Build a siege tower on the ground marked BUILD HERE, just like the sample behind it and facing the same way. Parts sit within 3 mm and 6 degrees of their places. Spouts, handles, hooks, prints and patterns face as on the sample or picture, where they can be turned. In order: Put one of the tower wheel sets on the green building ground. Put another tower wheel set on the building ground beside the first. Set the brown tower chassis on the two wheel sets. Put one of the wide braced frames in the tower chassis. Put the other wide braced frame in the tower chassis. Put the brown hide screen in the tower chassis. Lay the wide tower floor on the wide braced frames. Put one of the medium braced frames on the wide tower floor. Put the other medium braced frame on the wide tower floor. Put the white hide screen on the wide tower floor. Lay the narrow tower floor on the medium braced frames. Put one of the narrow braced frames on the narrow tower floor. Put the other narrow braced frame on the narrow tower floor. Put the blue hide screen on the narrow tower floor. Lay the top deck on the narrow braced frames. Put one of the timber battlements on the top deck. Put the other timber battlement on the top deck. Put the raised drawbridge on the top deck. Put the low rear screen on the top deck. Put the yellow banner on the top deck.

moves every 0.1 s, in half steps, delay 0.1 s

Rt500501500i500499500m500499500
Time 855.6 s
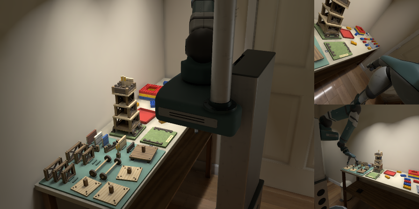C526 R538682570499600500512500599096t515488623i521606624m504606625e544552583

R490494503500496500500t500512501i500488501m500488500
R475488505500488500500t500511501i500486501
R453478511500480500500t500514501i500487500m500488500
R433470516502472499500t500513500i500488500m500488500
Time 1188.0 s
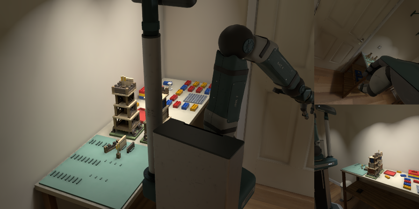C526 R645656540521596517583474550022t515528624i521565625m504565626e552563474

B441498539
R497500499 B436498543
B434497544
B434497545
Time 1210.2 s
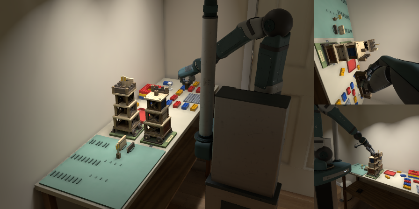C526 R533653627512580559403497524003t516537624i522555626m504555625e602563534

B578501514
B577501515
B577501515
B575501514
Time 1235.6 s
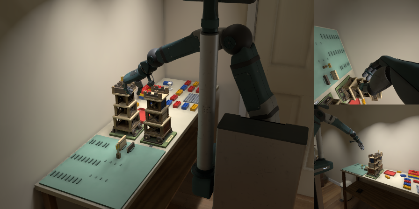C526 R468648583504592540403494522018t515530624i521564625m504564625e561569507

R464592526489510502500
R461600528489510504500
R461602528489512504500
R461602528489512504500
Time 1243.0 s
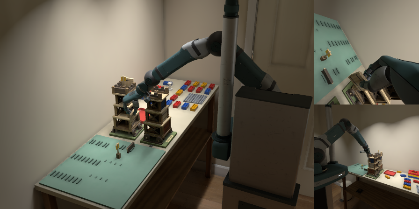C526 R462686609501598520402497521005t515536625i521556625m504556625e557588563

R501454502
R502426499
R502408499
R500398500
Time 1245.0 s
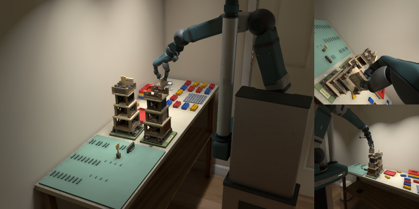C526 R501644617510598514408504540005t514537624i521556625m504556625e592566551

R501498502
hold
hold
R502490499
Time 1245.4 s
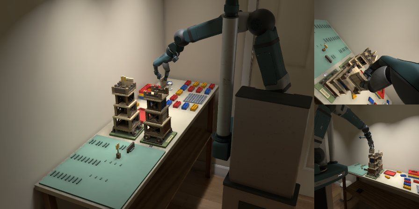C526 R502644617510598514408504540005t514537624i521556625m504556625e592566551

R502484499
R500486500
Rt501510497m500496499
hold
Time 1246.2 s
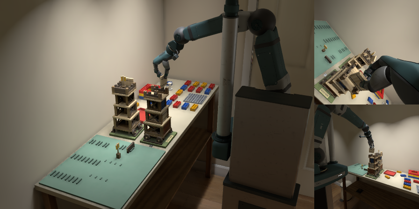C526 R502641617510598514408504540005t515537625i521556625m504556626e593566550

B467500500
B467500500
B479500500
hold
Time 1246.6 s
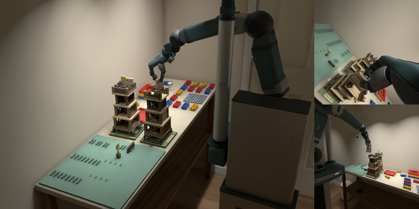C526 R496641606510598514408504540005t515537625i521556625m504556626e587566540

hold
hold
hold
hold
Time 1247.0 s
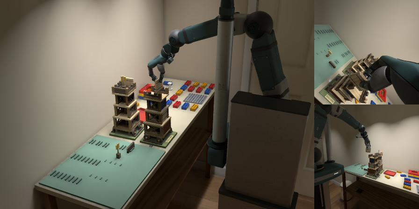C526 R496641606510599514408504540005t515537625i521556625m504556626e586566539

hold
hold
hold
R509494516503502501500
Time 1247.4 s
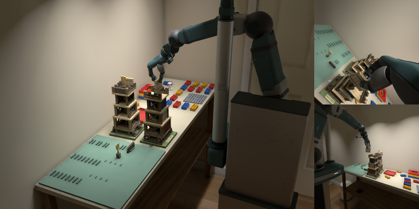C526 R495641606510598514408504540005t515537625i521556625m504556626e586566539

R521492532506504503500
R531492549509506504500
R534500554509506504500
R523516540508504502500
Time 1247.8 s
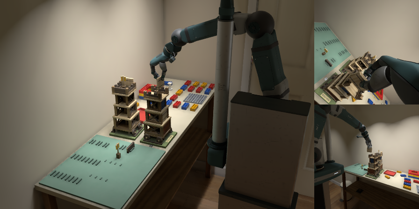C526 R499640612509598518409500542005t515537625i521556625m504556626e588566539

R510528517
R505522504
hold
hold
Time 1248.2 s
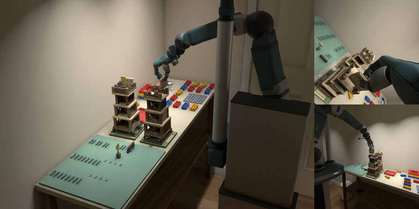C526 R502644617508597521410498544005t515537625i521556625m504556626e588566540

R500498500
hold
R498498497504490495500
R499496494507482489500
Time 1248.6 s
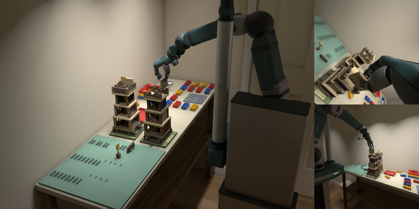C526 R502644617508597521410498543005t515537625i521556625m504556626e588566540

R500502496506486490500
R501508497
R500508496500498500500
R499504494
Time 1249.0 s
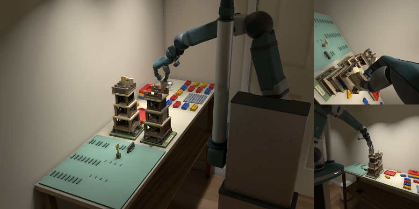C526 R502645616511596525407502536005t515537625i521556625m504556626e587566540

R500502496498502501500
R500504500497504502500
R500508504496510505500
R503508505494512506500
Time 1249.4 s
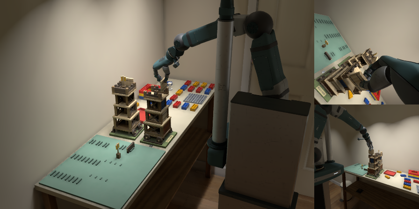C526 R501646616511597524407501537005t515537625i521556625m504556626e587566540

R503506505
R502502503498504501500
hold
hold
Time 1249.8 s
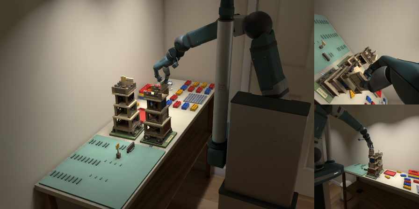C526 R502647616510597521409500542005t515537625i521556625m504556626e587566541

R502502499501500502500
R502506499502500503500
R502510499502500503500
R502512499502502503500
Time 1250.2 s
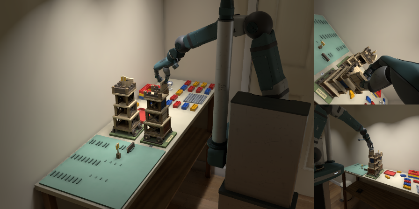C526 R502648616508597521409498542005t515537625i521556625m504556626e587566541

R502512499
R502514499
R500512500
hold
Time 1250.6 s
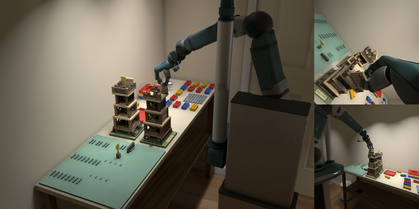C526 R502650616507597522410497543005t514537624i521556625m504556626e587566541

hold
Rm501495497
R500500500
R500492500
R502484499
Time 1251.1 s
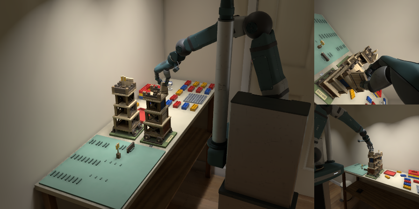C526 R502651616507597522410497543004t514537624i521556625m504556626e587566541

hold
R500494500
hold
hold
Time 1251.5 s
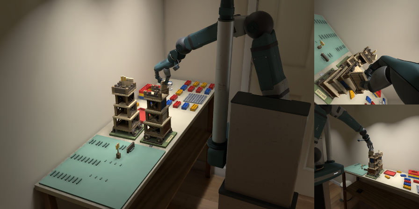C526 R502648616507597522410497543004t514536625i521556625m504556625e587566541

R500490500
R502484499
R502486499
hold
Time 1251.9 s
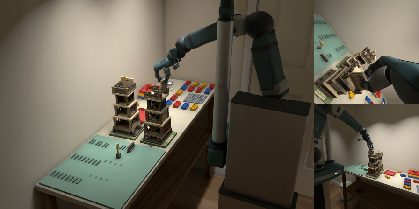C526 R502647616507597522410497543004t514536625i521556625m504556625e588566540

hold
hold
R500492500
R500484500t502510496m500496498
R500480500
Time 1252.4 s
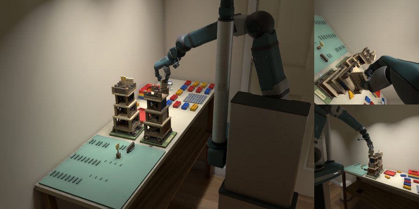C526 R502646616507597522410497543004t514536625i521556625m504556625e588566540

R500484500
R500490500
hold
hold
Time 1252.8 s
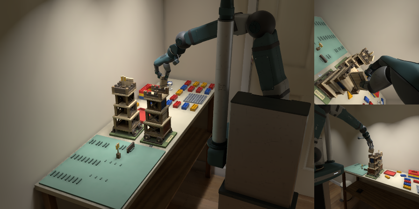C526 R502642616507597522410497543004t515536624i521556625m504556625e589566539

hold
R500482500
R500464500
R502458499
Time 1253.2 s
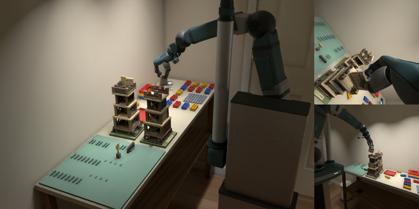C526 R502640616507597522410497543004t515536624i521556625m504556625e589565539

R502462499
R500478500
R500492500
hold
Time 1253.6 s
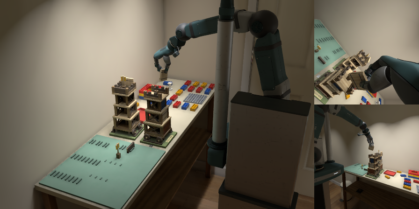C526 R502634616507597522410497543004t515536624i521556625m504556625e590565538

hold
B499500500
B491500500
B477500500
B461500500
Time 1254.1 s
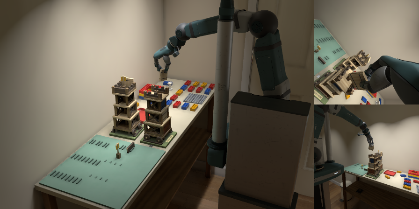C526 R502634616507597522410497543004t515536624i521556625m504556625e590565537

B450500501
B445500501
B447500501
B455500500
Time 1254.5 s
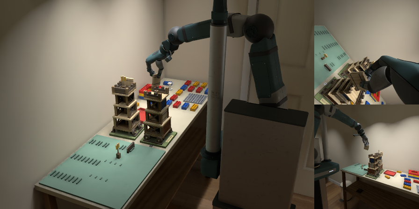C526 R492634598507597522410497543004t515536624i521556625m504556625e581565520

B469500500
B486500500
hold
hold
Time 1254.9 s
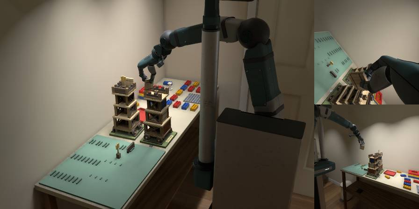C526 R485633585507597522410497543004t515536624i521556625m504556625e574565507

hold
hold
hold
hold
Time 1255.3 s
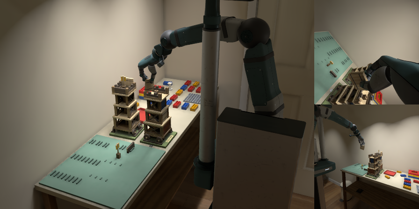C526 R486634586507597522410497543004t515536624i521556625m504556625e574565508

hold
hold
R510500517503500498500
R522502538507498496500
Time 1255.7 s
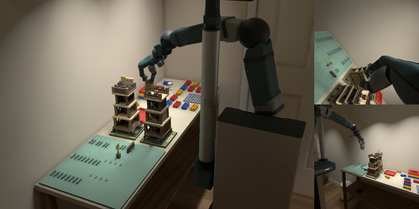C526 R486634586507597522410497543004t515536624i521556625m504556625e574565508

R534504561513498495500
R541506578517498493500
R549506587517498490500
R550508589517498490500
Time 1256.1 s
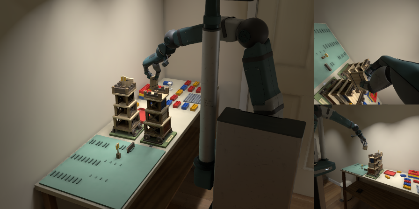C526 R492634598510595530409497541004t515536624i521556625m504556625e574566511

R543522577516498491500
R534538559512498493500
R520542535507498496500
R510538513
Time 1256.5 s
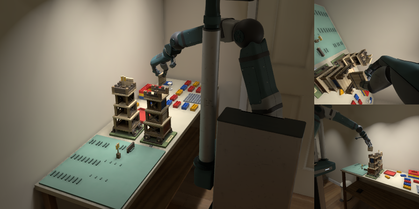C526 R500639614516590540408499540004t515536624i521556625m504556625e572568517

R504522502
R503508501500500500500
hold
hold
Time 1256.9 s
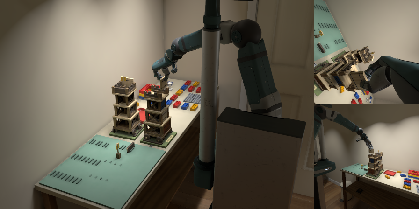C526 R502644616516590541408499540004t515536624i521556625m504556625e571568519

R499504498505490493500t502510497m500497499
R497508499509484488500
R497510499507488491500
R497510499
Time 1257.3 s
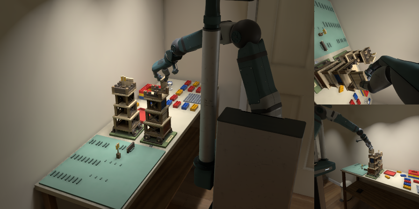C526 R502645616518588545406502534005t515536624i521556625m504556625e571569519

R498506497
R499504494
R499504494
R500506500498504504500
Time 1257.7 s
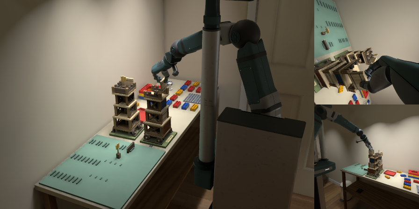C526 R501647615518587546405503532005t515536624i521556625m504556626e571569519

R503506505495510507500
R504506507493514509500
R504504502
hold
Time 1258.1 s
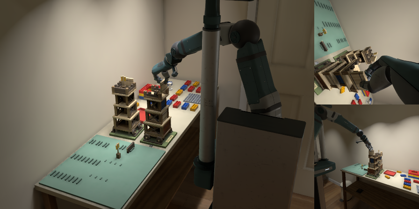C526 R501648616517589542407500538005t515536624i521556625m504556626e570569520

R500500500
hold
hold
R500504500
R501506502501500502500
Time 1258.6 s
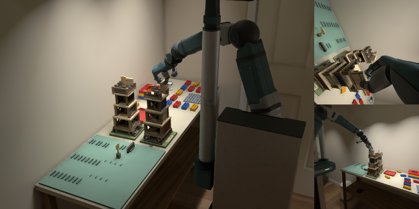C526 R501648616517589541408500539005t515536624i521556625m504556626e570569520

R501506502
R500504500
hold
hold
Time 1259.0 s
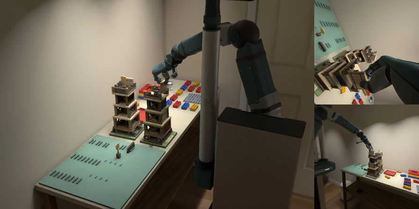C526 R501649616516589542408499539005t515536624i521556625m504556626e570569520

R501502502
R502504503503500501500
hold
hold
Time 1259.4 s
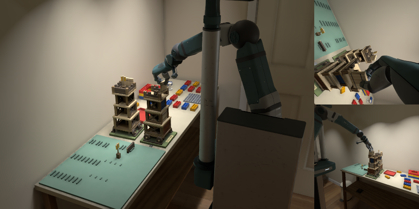C526 R501650617516589543408498539005t515536624i521556625m504556626e570569521

hold
R501502502502498499500
R499502503
R498502501503496498500
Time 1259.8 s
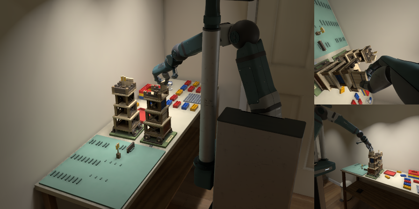C526 R502650617516589544407498538005t515536624i521556625m504556626e570569521

R498502501
R500502500
hold
hold
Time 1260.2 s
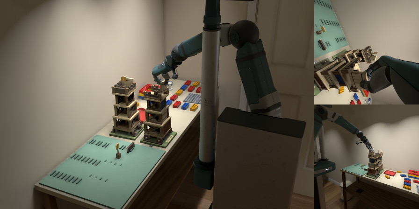C526 R501650617516588545407498537005t515536624i521556625m504556626e570569521

hold
R500490500
R500478500
R500472500
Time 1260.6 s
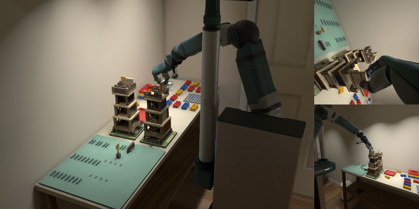C526 R501649617516588545407498536005t515537624i521556625m504556626e570569521

R502474499
R503484501
R501494502
hold
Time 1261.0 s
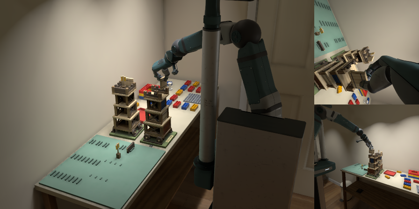C526 R501645617516588545407498537005t515537624i521556625m504556626e571568519

hold
B499500500
B491500500
B476500500
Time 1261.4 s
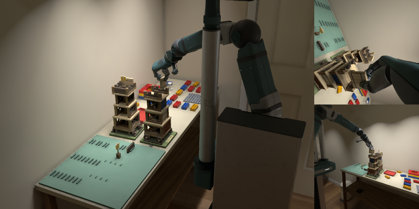C526 R501645617516588545407498537005t515537624i521556625m504556626e571569519

B460500500
B451500500
B450500500
B458500500
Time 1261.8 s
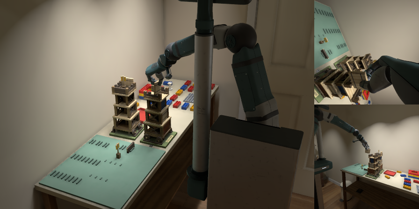C526 R493644601516588545407498536005t515537624i521556625m504556626e564569506

B473500500
hold
Rt501509498i499493498m500495498
hold
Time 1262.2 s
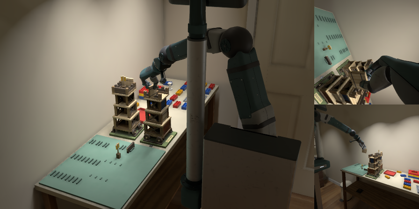C526 R489644593516588545407498537005t515537624i521556625m504556626e558568495

hold
hold
hold
hold
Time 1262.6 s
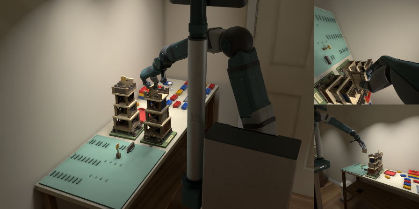C526 R489645594516588545407498537005t515536625i521556625m504555625e559569496

hold
R508496518502502499500
R519490540505502497500
R531486565506504494500t500510496m500497498
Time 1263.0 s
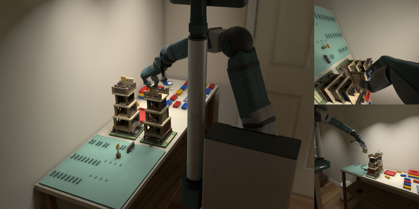C526 R490644596517587546407499537005t515536625i521556625m504555625e559569496

R540484581508504493500
R543492586509504492500
R540502581508502493500
R528520551504502495500
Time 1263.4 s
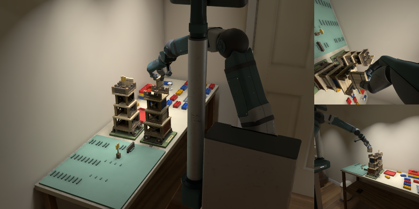C526 R498642613522584550408501539004t515536624i521556625m504556625e558572504

R513532522
R505524504502500499500
hold
hold
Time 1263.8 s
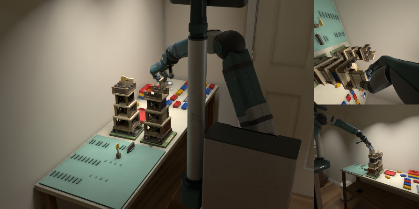C526 R500647618524583551408502540004t514536624i521556625m504556625e556575509

hold
R499504498507496500500
R501508497513494499500
R501508497
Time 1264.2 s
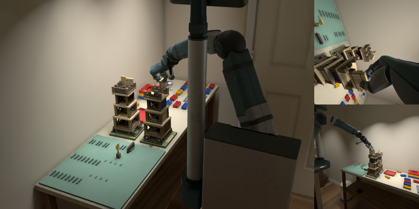C526 R500647618523581554408501539004t514536624i521556625m504556625e557574508

R499508498
R498508497
R497506495500500500500
R499504494501500502500
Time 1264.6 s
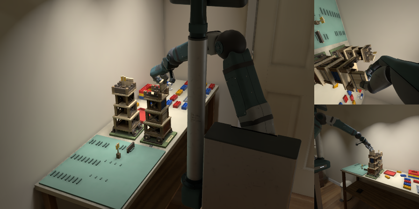C526 R500649617523580556407500537004t514536624i521556625m504556625e557574508

R501504497499504503500
R502508503498506504500
R503508505496506505500
R501506502498504504500
